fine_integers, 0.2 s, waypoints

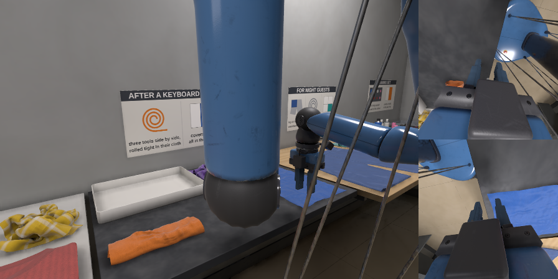R 299 -226 81, 0 -1 -100, 100 -1 0, 32. L 300 -27 82, 0 0 -100, -100 0 0, 32. Base. Camera -127 381 388, 84 -50 -20, -51 -86 -4
29927,-22628,8105,22300,22061,-46,3206,30025,-2682,8184,22188,-22213,23,3219,0,0,0

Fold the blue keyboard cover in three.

29934,-22630,8099,22302,22061,-50,3206,30034,-2693,8184,22186,-22216,26,3219,21,-161,-1
